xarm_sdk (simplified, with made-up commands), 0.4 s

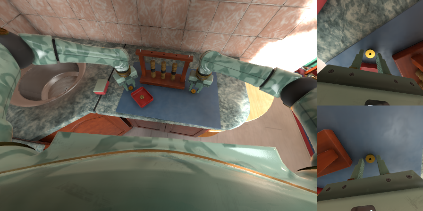R 473 -180 39, -1 1 -100, -25 -97 0, 37. L 468 201 36, 0 1 -100, 63 -78 0, 37. Base. Camera 101 4 560, 44 3 -90, 7 -100 0
right.set_servo_cartesian([472.8, -180.3, 38.7, -179.8, 0.6, -14.4])
right.set_gripper_position(282)
left.set_servo_cartesian([468.3, 201.3, 36.0, -179.8, -0.5, 39.1])
left.set_gripper_position(289)
base.move(0.0, 0.0, 0.0)

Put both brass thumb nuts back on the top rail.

right.set_servo_cartesian([472.3, -180.4, 24.8, -179.8, 0.6, -17.4])
left.set_servo_cartesian([468.5, 201.1, 25.6, -179.9, -0.5, 38.8])
